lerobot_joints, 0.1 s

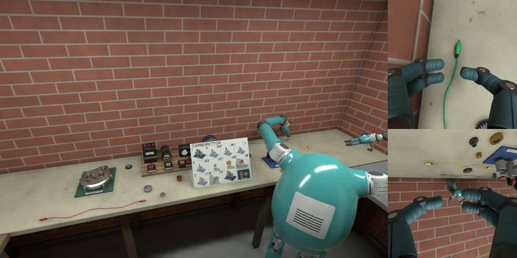R joints 99 84 -57 107 124 -51 -113, 533 -119 241, 28 75 -59, -92 38 5, 26, tips 0 -22 129, 12 21 130, -12 21 130. L joints 102 65 -79 64 -84 53 -108, 741 306 69, 51 -18 -84, -59 -79 -19, 22, tips 0 20 129, 12 -19 130, -12 -20 130. Torso joints 418. Base. Camera -1100 92 971, 73 50 -46, 57 -82 1
{"right_j1.pos": 98.6, "right_j2.pos": 83.8, "right_j3.pos": -56.5, "right_j4.pos": 107.4, "right_j5.pos": 124.4, "right_j6.pos": -50.8, "right_j7.pos": -112.7, "right_grip.pos": 21, "right_thumb_x.pos": 0.0, "right_thumb_y.pos": -22.2, "right_thumb_z.pos": 129.1, "right_index_x.pos": 11.5, "right_index_y.pos": 21.1, "right_index_z.pos": 130.4, "right_middle_x.pos": -11.5, "right_middle_y.pos": 21.4, "right_middle_z.pos": 130.5, "left_j1.pos": 102.2, "left_j2.pos": 64.8, "left_j3.pos": -78.7, "left_j4.pos": 63.5, "left_j5.pos": -84.0, "left_j6.pos": 53.0, "left_j7.pos": -108.1, "left_grip.pos": 18, "left_thumb_x.pos": 0.0, "left_thumb_y.pos": 20.1, "left_thumb_z.pos": 129.1, "left_index_x.pos": 11.5, "left_index_y.pos": -19.2, "left_index_z.pos": 130.4, "left_middle_x.pos": -11.5, "left_middle_y.pos": -19.7, "left_middle_z.pos": 130.3, "t1.pos": 418.1, "forward.pos": 0.0, "left.pos": 0.0, "turn_left.pos": 0.0}

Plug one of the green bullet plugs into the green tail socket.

{"right_j1.pos": 98.6, "right_j2.pos": 83.9, "right_j3.pos": -56.5, "right_j4.pos": 107.4, "right_j5.pos": 124.4, "right_j6.pos": -50.8, "right_j7.pos": -112.7, "right_grip.pos": 21, "right_thumb_x.pos": 0.0, "right_thumb_y.pos": -22.2, "right_thumb_z.pos": 129.1, "right_index_x.pos": 11.5, "right_index_y.pos": 21.0, "right_index_z.pos": 130.3, "right_middle_x.pos": -11.5, "right_middle_y.pos": 21.4, "right_middle_z.pos": 130.2, "left_j1.pos": 99.5, "left_j2.pos": 65.7, "left_j3.pos": -78.5, "left_j4.pos": 65.7, "left_j5.pos": -85.7, "left_j6.pos": 47.9, "left_j7.pos": -111.2, "left_grip.pos": 18, "left_thumb_x.pos": 0.0, "left_thumb_y.pos": 20.3, "left_thumb_z.pos": 129.2, "left_index_x.pos": 11.5, "left_index_y.pos": -19.3, "left_index_z.pos": 130.5, "left_middle_x.pos": -11.5, "left_middle_y.pos": -19.9, "left_middle_z.pos": 130.4, "t1.pos": 418.2, "forward.pos": -0.2, "left.pos": 0.1, "turn_left.pos": 0.0}
